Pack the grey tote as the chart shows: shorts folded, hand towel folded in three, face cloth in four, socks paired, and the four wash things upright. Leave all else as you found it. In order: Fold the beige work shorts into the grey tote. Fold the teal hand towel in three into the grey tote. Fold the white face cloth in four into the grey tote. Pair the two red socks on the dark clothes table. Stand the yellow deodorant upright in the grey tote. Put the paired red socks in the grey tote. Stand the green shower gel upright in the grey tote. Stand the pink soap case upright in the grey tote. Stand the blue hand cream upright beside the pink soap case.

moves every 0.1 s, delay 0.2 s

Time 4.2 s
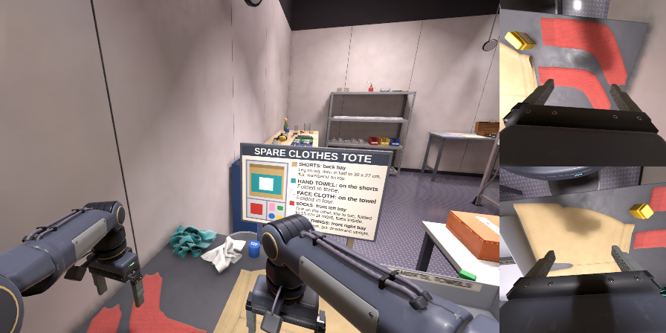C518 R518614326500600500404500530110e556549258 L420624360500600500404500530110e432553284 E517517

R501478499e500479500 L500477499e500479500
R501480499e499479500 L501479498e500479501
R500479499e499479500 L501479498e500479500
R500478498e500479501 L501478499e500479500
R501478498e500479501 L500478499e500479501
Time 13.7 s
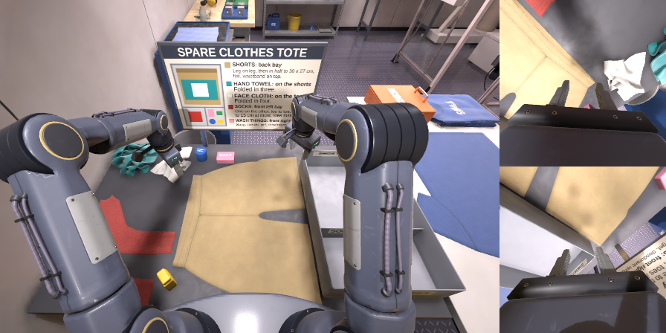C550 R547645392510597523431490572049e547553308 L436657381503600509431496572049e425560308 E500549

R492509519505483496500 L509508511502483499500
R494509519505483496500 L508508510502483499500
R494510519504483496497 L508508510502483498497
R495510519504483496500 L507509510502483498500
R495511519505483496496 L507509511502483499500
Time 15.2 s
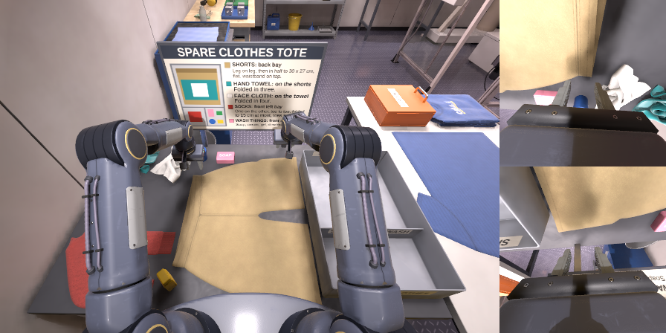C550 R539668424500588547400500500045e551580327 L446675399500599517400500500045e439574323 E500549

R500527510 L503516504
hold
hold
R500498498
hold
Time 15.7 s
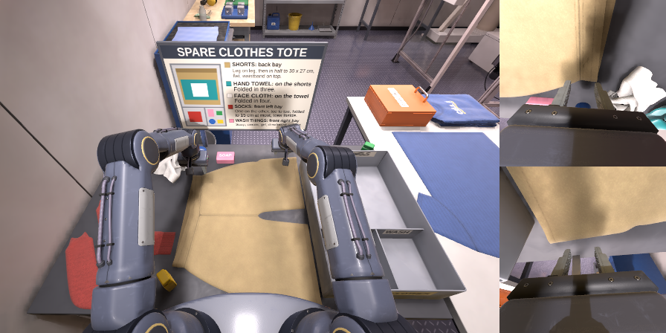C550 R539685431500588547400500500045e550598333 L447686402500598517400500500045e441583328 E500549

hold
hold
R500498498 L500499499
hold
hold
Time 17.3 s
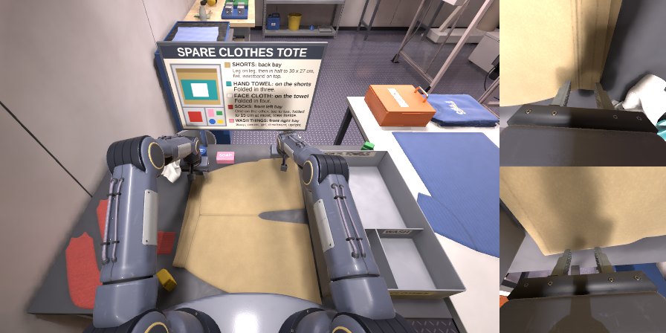C550 R539694432500588547400500501045e549607335 L447695403500599517400500500045e441589330 E500549

L500499499
R500499499500500500490
hold
R500499498500500500510
hold
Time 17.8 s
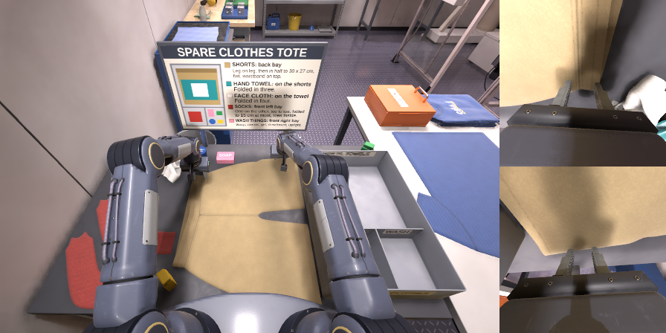C550 R539694432500588547400500501035e549607335 L447695403500599517400500500044e441589330 E500549

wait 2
R501499499
hold
R500500499 L500500499
R500502499 L500503499
R500503498 L500503499
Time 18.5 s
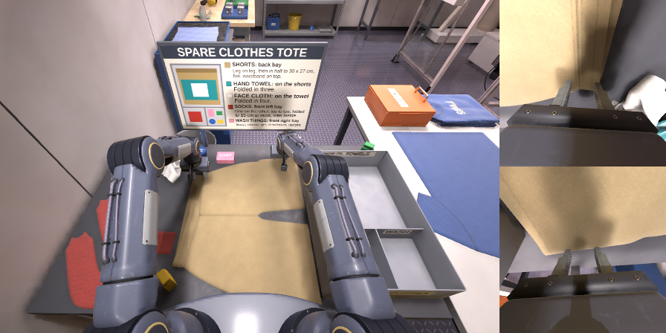C550 R539694432500588547400500501045e549607335 L447695403500599517400500500044e441589330 E500549

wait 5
R501500498
hold
hold
hold
R500501498 L500501499
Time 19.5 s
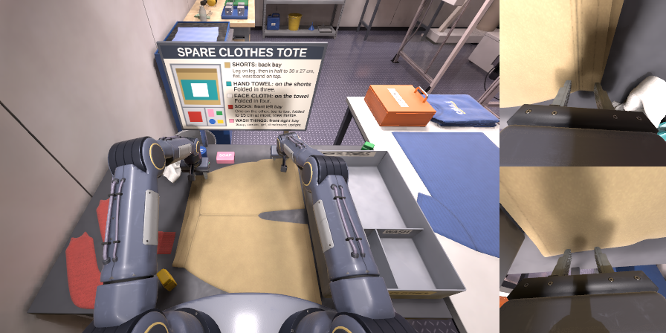C550 R539696432500588547400500501045e549608335 L447696403500599517400500500044e441590331 E500549

R500502498 L500502499
L500502499
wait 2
R500502498500500500494 L501502499500500500495
R499502498500500500490 L501502499500500500490
L502502499
R498502498499500500490 L502502499500500500490
L502502498500500500496
R498502499500500500490 L502502498500500499490
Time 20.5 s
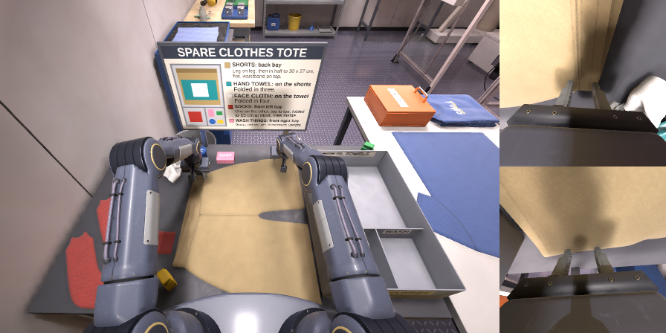C550 R539696432500588547400500501045e548608335 L447696403500599517400500500034e442590331 E500549

hold
R498502498500500501490 L502502499500500500497
R498502498500500501490
R499502498500500500490 L503502498500500500494
R499502499499500500495
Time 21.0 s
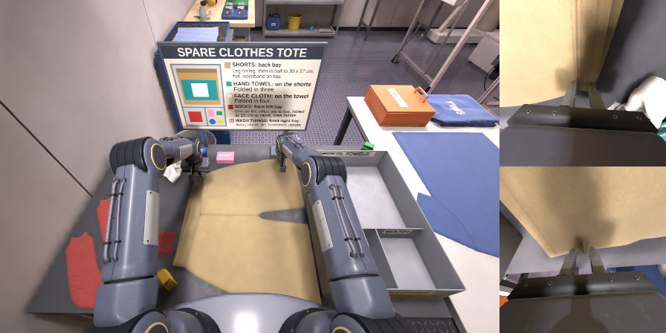C550 R538696432500588547400500501025e548608335 L448696403500598517400500500022e442590331 E500549

R498502499499500500497 L502502498500500500496
hold
R498502498500500500492 L502502499500500500495
hold
R498502498500500501492 L502503498500500499497
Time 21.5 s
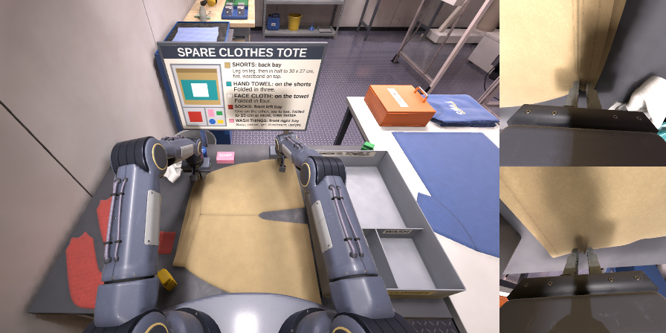C550 R538696432501588547400500501017e548608335 L449696403500598518400500500014e443590331 E500549

R498502498
R498502498 L502503498
hold
R498502499 L502503498
hold
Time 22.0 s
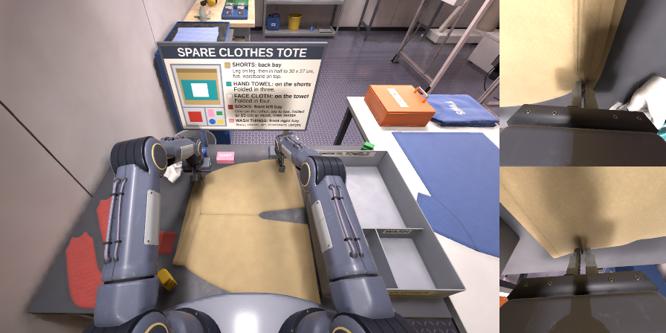C550 R537696432500588547400500501009e548608335 L449696403500598518400500500005e442590331 E500549

hold
hold
R500489492 L501494495
R500477487 L501486492
R500468485500500500495 L500479491
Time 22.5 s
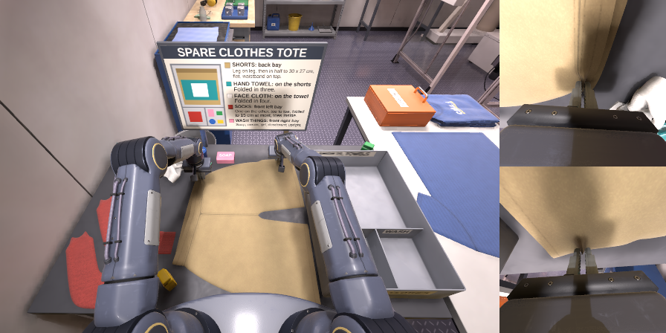C550 R537696432500588547400500501009e547608335 L449696403500598518400500500005e443590331 E500549

R500469484 L500479490
R501470484 L500480490
R501473484 L500482491
R500475484 L500483491
R500475484 L500484490
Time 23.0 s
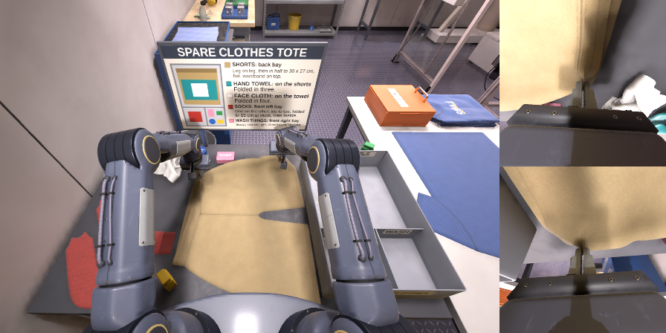C550 R537682425500588547400500501003e548589331 L450687399500598518400500500004e442580327 E500549

R500476483 L500485489
R500477483 L500485489
R500478483 L500486489
R500478483 L500487488
R500479482 L500487488
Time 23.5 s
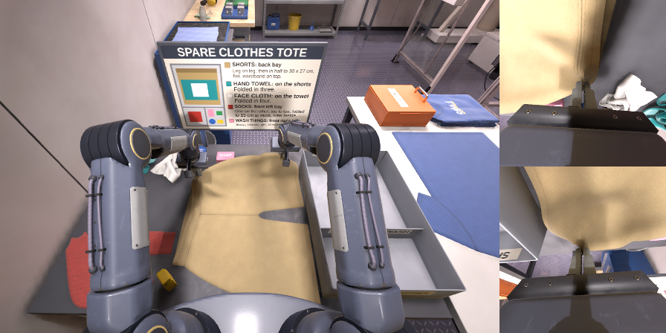C550 R537669416500588547400500501004e549574324 L450679394501598518400501500004e441572322 E500549

R501479482 L500486489
R500480482 L500487489
R500481482 L500488488
R500481481 L500488488
R501481480 L500488488
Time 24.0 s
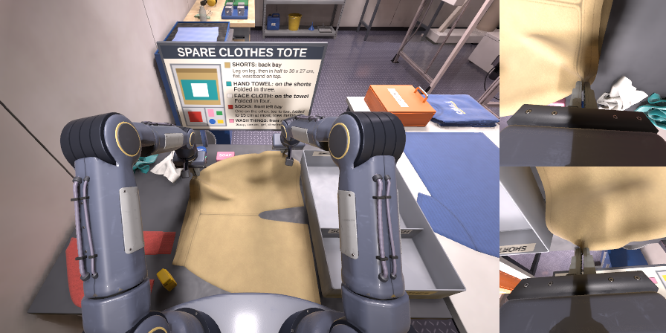C550 R537658407500588547400500501004e550562316 L450672388501598518400501500004e440565317 E500549

R500481481 L500488488
R500482481 L500488487
R500482480 L500488487
R500483479 L500489487
R500482479 L500489487
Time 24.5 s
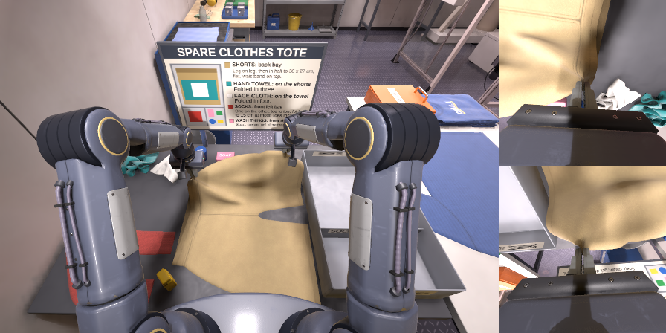C550 R537648398500588547400500501004e551552306 L449666382500598518400500500004e439558312 E500549

R500483479 L501489486
R500483478 L501489486
R500483477 L500489486
R501483476 L499489485
R501484476 L500489485
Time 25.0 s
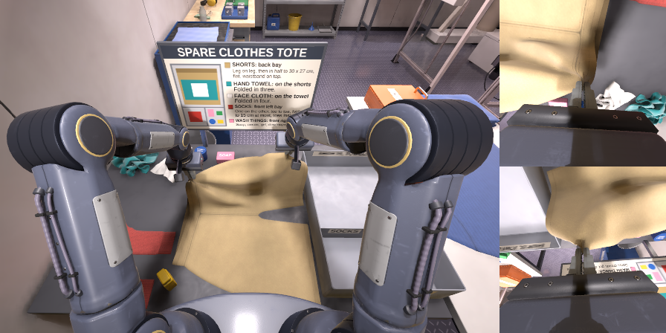C550 R536639387500588547400500500004e553544296 L450661376501598518400501500004e439553305 E500549

R500484476 L500490484
R500485475 L500491484
R500486474 L500491484
R500486473 L501491483
R500487472 L501492482
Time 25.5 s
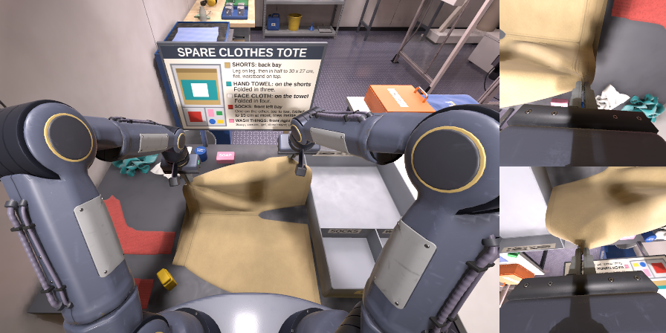C550 R536631374500588547400500501004e557538283 L449655368500598518400500500004e437547298 E500549

R500488472 L500493482
R500489471 L500493482
R500490472 L500493483
R501494482 L500496488
hold
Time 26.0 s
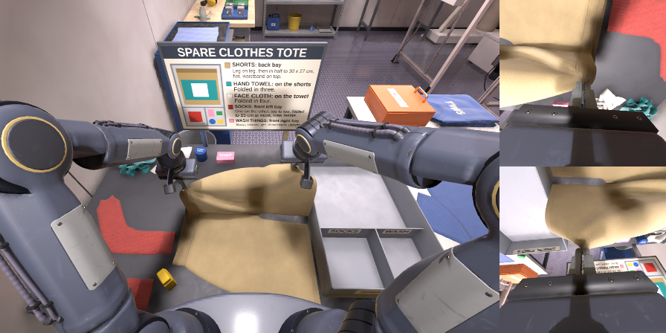C549 R536624360500588547400500500004e563534269 L449652359500598518400500500004e436543290 E500549

hold
hold
hold
R500499498
L500498498
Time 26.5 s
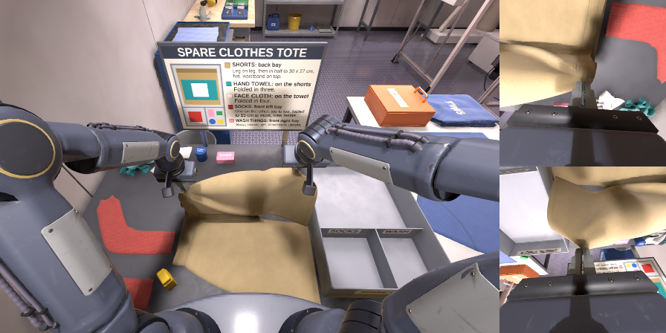C549 R536623356500589547400500501004e566534266 L449651356500598518400500500004e435542288 E500549

hold
hold
hold
hold
hold
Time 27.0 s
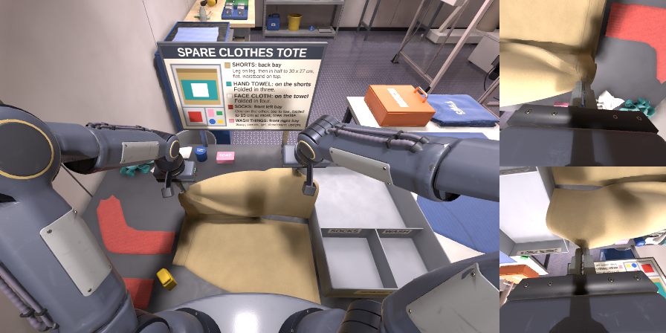C549 R536623356500588547400500501004e566534266 L449650356500598518400500500004e435542288 E500549

hold
hold
hold
hold
hold
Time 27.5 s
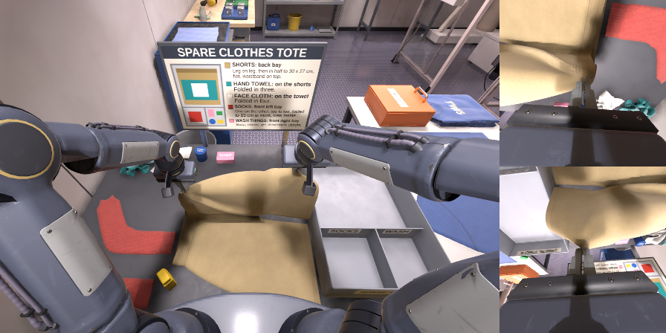C549 R536623356500588547400500501004e566534266 L449650356500598518400500500004e435542288 E500549

hold
hold
hold
hold
hold
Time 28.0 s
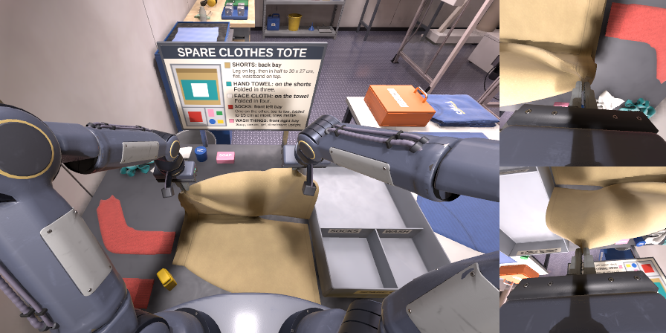C549 R536623356500588547400500501004e566534266 L449651356500598518400500500004e435542288 E500549

hold
hold
hold
hold
hold
hold
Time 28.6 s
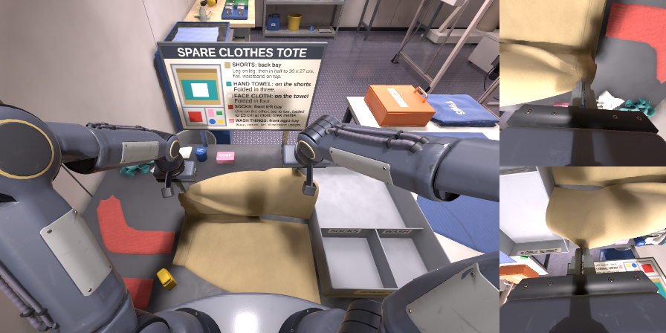C549 R536623356500588547400500501004e566534266 L449650356500598518400500500004e435542288 E500549

hold
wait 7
R500499500 L500499500
R500499501 L500499501 B498500500
R500499502 L500500502 B497500500
R501499502 L501499503 B496500500
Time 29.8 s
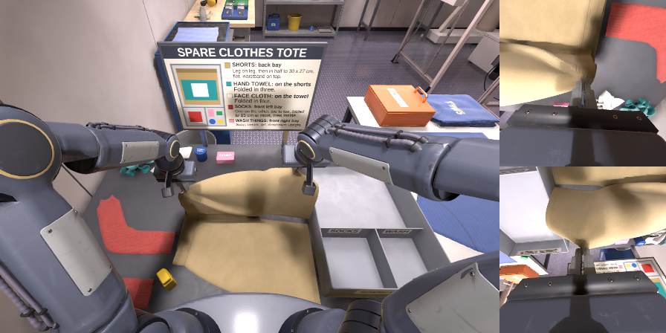C549 R536623356500588547400500501004e566534266 L449650357500598518400500500004e435542288 E500549

R501499504 L501499504 B495501500
R501499506 L500499506 B493501500
R500499506 L499499507 B492500500
R501499507 L500499508 B491500500
R502499508 L502499509 B490501500
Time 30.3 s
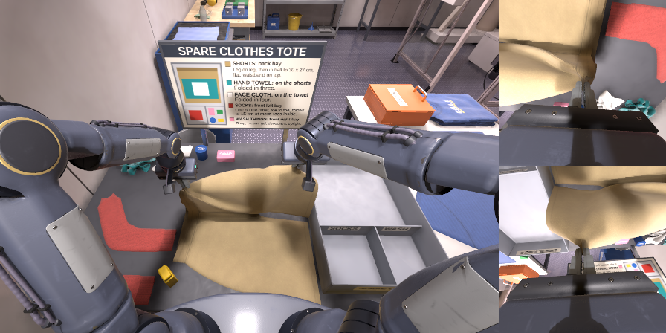C550 R537623359500589546400500501004e565534268 L450651359500598517400501500004e436542290 E500549

R501499510 L501499510 B489501501
R500499511 L500499510 B488501501
R500499511 L501499511 B488500500
R501499512 L501499512 B487500500
R502499513 L501499513 B486501500
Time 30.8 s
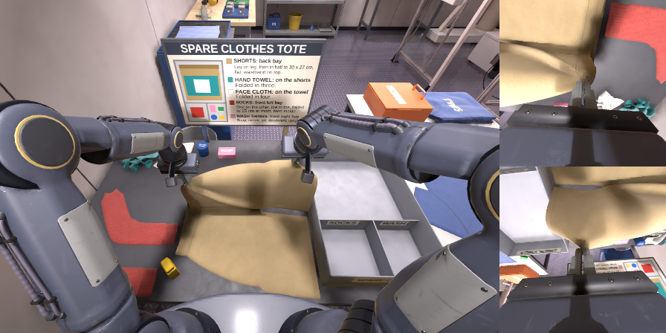C549 R537623364500589546400500501004e563535272 L450651365500598517400500500004e437544294 E500549

R501499512 L501499513 B486501500
R500498514 L501499515 B485501500
R501499515 L501500515 B484501501
R502499516 L501499515 B483501500
R501498515 L501499514 B484501500
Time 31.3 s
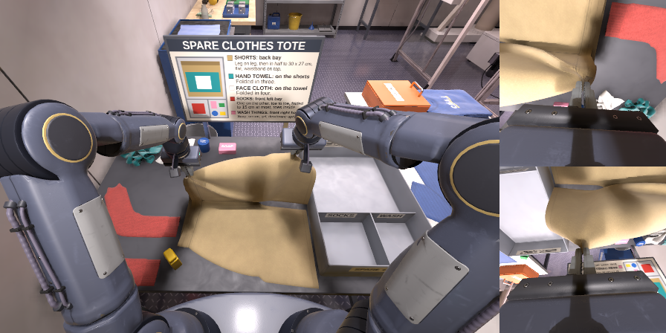C550 R537623372500589546400500501004e560536278 L450651373500598517400500500004e438547299 E500549

R501499515501500500500 L501499516 B483501500
R501500516 L501500517 B483501501
R502499515 L501498516 B483501501
R501499516 L501498515 B483501500
R501499517 L501500516 B482501500
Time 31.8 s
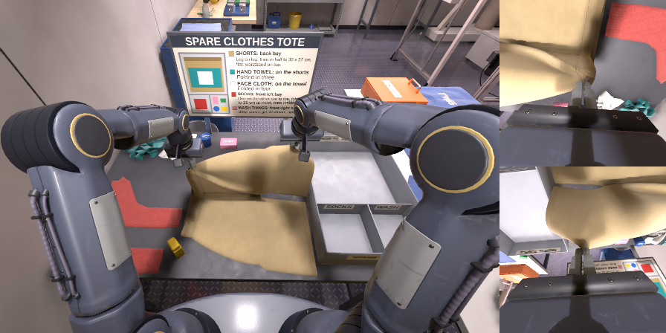C549 R538623381500588547400500500004e558538285 L451651382500598517400500500004e439552306 E500549

R501498515 L501499516 B483501500
R501498515 L501499516 B484501500
R502500516 L501499516 B483501500
R502499514 L501499514 B484501501
R501499514 L501499514 B484501501
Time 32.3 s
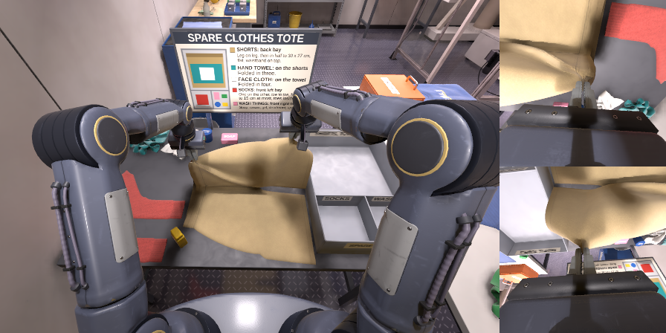C550 R538623390500588547400500500004e556542292 L451651391500598517400500500004e441557311 E500549

R500498514 L501499514 B485501500
R501499513 L501499513 B486501500
R502499513 L501499513 B486501500
R501499512 L500499512 B487501500
R501499510 L501499511 B488500500
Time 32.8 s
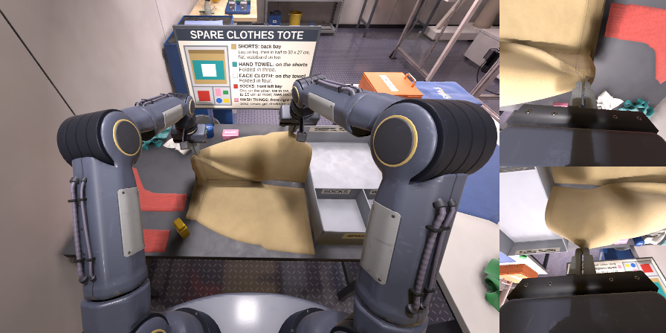C550 R539623398500588547400500500004e555545298 L452651399500598517400500500004e442562316 E500549

R501500510 L501500511 B488500501
R501499509 L501499509 B489501501
R500498508 L500498507 B491501500
R500498507 L500499507 B492500500
R501499507 L500500507 B493500500
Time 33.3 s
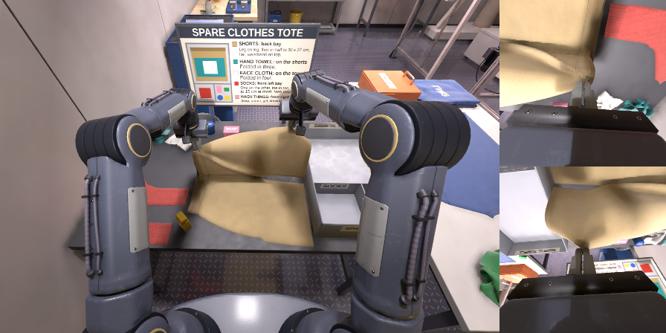C550 R539623405500588547400500500004e554549303 L452650405500598518400500500004e444568321 E500549

R501499505 L501499505 B494501500
R501499503 L500499503 B494501500
R501499502 L500499503 B495500500
R501499501 L500498501
B499500500
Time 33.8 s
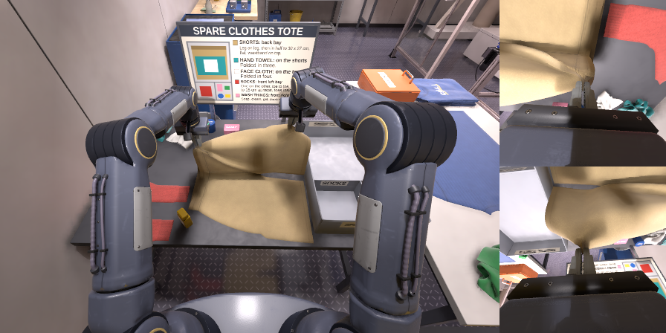C550 R539623408500588547400500500004e553551305 L452651408501598517400501500004e445571323 E500549

R500500500 L500500500
hold
hold
hold
hold
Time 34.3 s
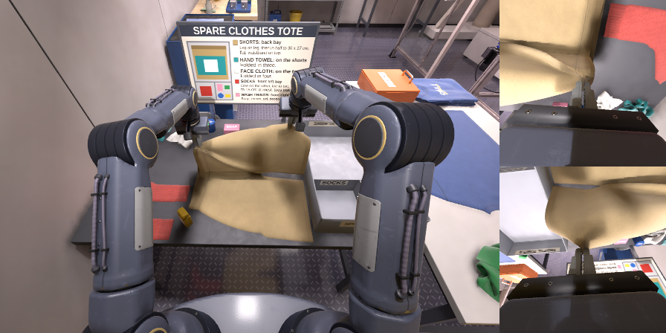C550 R539623408500588547400500500004e553552306 L452651409501598518400501500004e445572323 E500549

hold
hold
hold
hold
hold
hold
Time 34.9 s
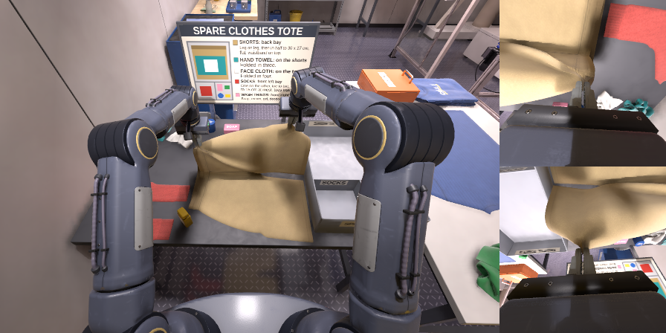C550 R539623408500588547400500500004e553551306 L452651409500598518400500500004e445572323 E500549

hold
R502502488 L500501493
R503506478501500500500 L501504487501500500500
R504508473 L501504483
R504509472 L500505483501501500500
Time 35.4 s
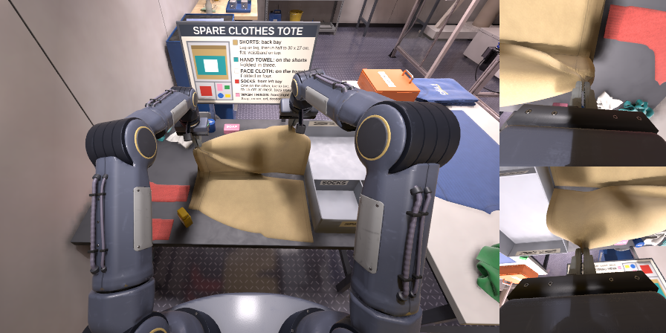C550 R540624405500588547400500501004e553551304 L452652407500598518400500500004e445571322 E500549

R502512471500501500500 L500508483501501501500
R501514470 L500509482
R501516468501500500500 L500509480501500500500
R500518466 L499510479502500500500
R500521464501500500500 L499513478502500500500
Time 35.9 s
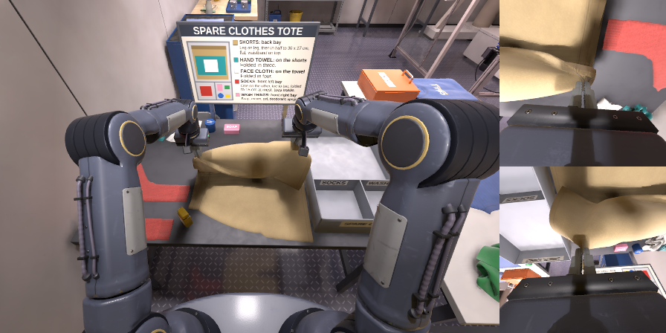C550 R541631391500587548400500501004e555544295 L453656399500598519400500501004e443564317 E500549

R500522466501500499500 L500513479502500500500
R500523468 L500513480
R500524469501501500500 L500513481501500500500
R500524470 L499514482501500500500
R500524471501500500500 L499514482502500500500
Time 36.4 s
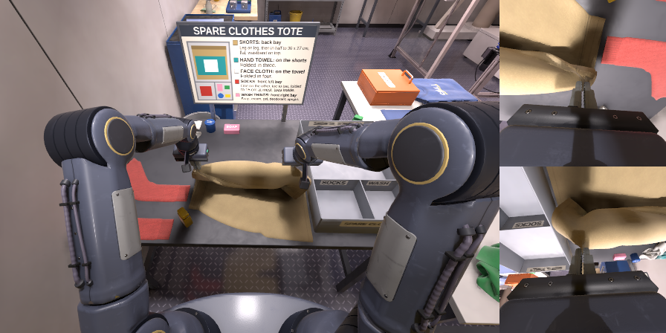C550 R541643373501586550400500501004e553540287 L453663388500597523400500501004e442559313 E500549

R500525471 L500515482502500500500
R500525472501500500500 L500515483
R500526473 L500516483501500500500
R500527474501500499500 L500516484502500500500
R500528475502500499500 L500516484
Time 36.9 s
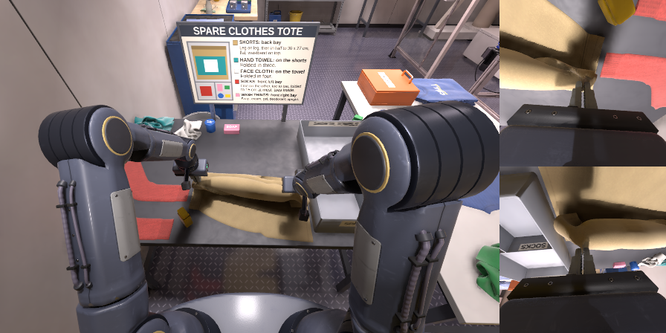C549 R541657359500585552400499501004e542540286 L452671379500597525400500501004e442557311 E500549

R500529475 L500517484501500500500
R500530475501500500500 L499518485502500500500
R501529477 L500517486
R501518485 L500510491501500501500
hold
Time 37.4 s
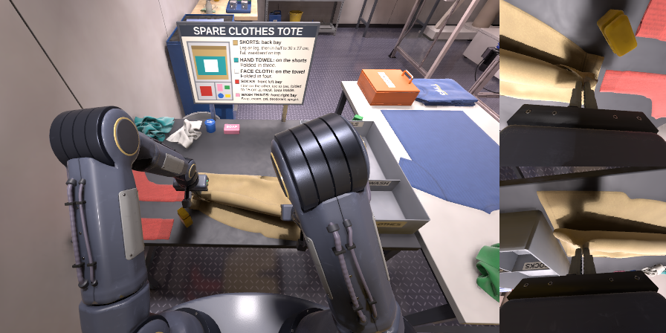C550 R540673346501584554400500501003e522549292 L452681371501596528400500501004e444558313 E500549

L501499499
hold
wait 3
L500500500
hold
hold
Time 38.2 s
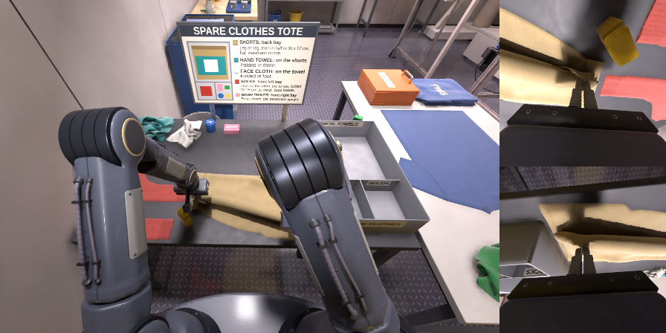C550 R540676343501584554400500501003e518553295 L452683370500596529400500501004e446559314 E500549

hold
R500507494503500500500 L499503496
R501514489505500500500 L499507492501500500500
R501517486506500500500 L498509491
R501516486505500500500 L499509492501500500500
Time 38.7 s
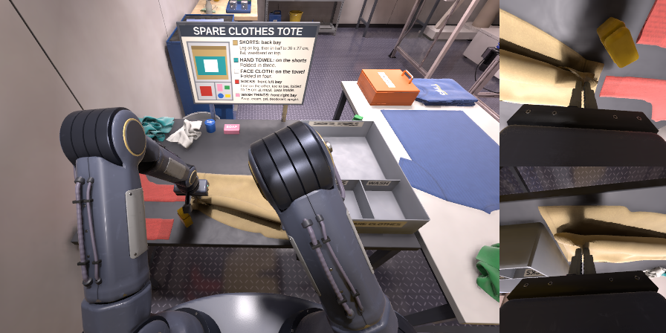C549 R540678342501583556400500501003e515555296 L452684369500596529400500501004e446559314 E500549

R502516486505500500500e474536511 L499509491
R502516487505500500500 L499508491501500500500
R502517486505500500500 L498509492
R502515487505500500500 L498508492
R502510491 L499505495
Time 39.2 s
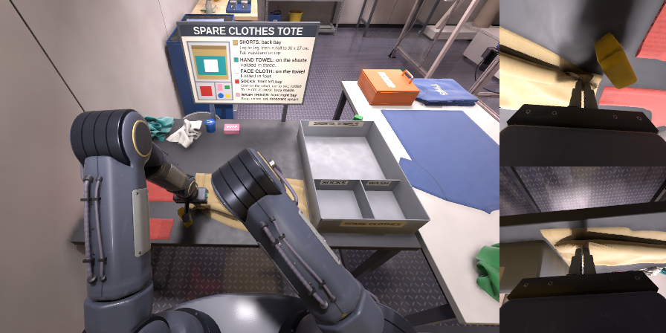C549 R541687336500577564400500501004e501573302 L452689365501595531400500501004e448561316 E500549

L500501498
hold
hold
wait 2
R502487508502501499500 L500492504503500500500
R502475517503501499500 L500485509505500500500
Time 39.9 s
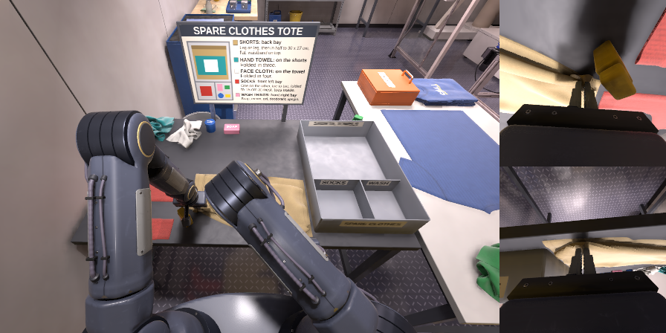C549 R541690333500574567400499501004e497583305 L451691363501595531400500502005e449562317 E500549

R502470521503500500500e512464486 L501482512506500501500
R502470522504500500500e512468486 L501483513506499501500
R502470524504500500500e514469485 L501482513506499500500
R501471524504500500500e515471485 L501482513506500500500
R501472523504500499500e515474486 L500483513506500500500
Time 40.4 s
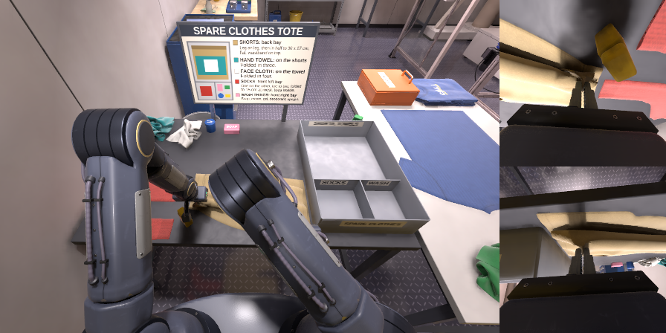C549 R541679342501571570400500501003e501570300 L451685368500593538400500501004e450559314 E500549

R501471524504500500500e515476486 L500482514506500500500
R501471525504501500500e515479487 L501482514506500500500
R501471526505501500500e514481487 L501482514506500500500
R501472525507500500500e509488491 L501482514508500500500
R501472525509500500500e503494493 L500481514511500500500
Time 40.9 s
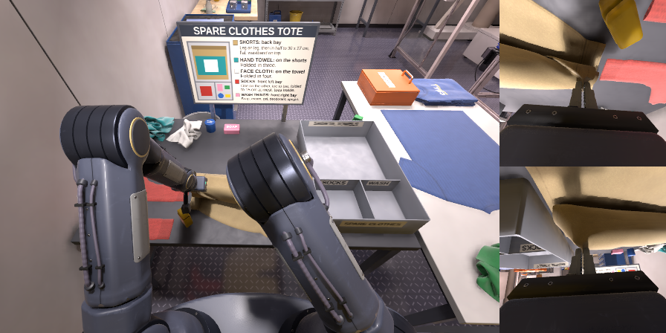C549 R542664355501566575400500501003e510556292 L452676376501588547400500501004e451555310 E500549

R500472526509500500500e500497495 L501481514512500500500
R500472527510500500500e500498497 L500481515512500501500
R501472528510500499500 L500481516512500501500
R501473528510500499500 L501481517512500500500
R501475528510500500500 L501482518512500500500
